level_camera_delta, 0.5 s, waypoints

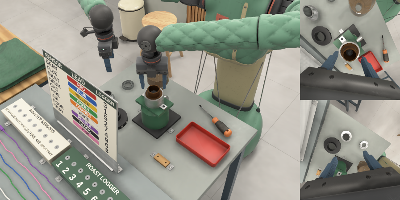R -205 767 950, 1 100 0, 2 0 100, 78. L -29 777 816, 0 100 0, 100 0 -7, 70. Camera 989, -4 72 69, 100 5 0

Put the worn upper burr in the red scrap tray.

R500500500 L500527500
